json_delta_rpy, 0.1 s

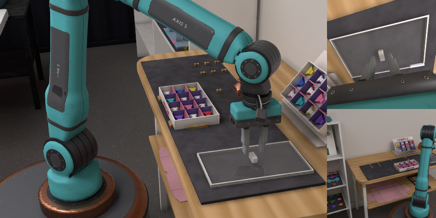R 653 -197 57, 0 0 -100, -92 -38 0, 30. Camera 676 -1183 658, -22 87 -45, 97 22 -5

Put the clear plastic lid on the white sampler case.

{"arm": {"position": {"x": 0.1, "y": 0.2, "z": -4.1}}}
